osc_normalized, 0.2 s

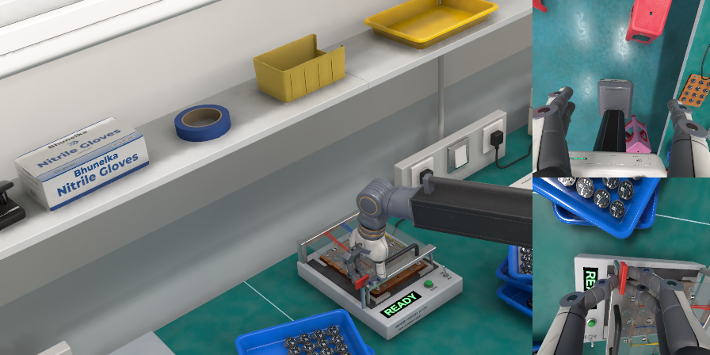R 264 -861 132, 5 -17 -98, 16 -97 17, 6, tips 0 -11 145, 12 15 147, -12 9 144. L 546 -62 454, 0 0 -100, 0 -100 0, 126, tips 0 75 145, 12 -74 147, -12 -74 147. Camera 1216 274 1350, -46 -72 -53, -80 59 -11

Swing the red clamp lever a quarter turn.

[-0.026, 0.030, 0.129, -0.014, 0.001, -0.034, 0.86, 0.000, -0.013, 0.001, 0.000, -0.027, -0.007, 0.000, 0.029, 0.020, 0.001, -0.002, -0.001, 0.000, 0.000, 0.000, -1.00, 0.000, 0.000, 0.000, 0.000, 0.000, 0.000, 0.000, 0.000, 0.000]
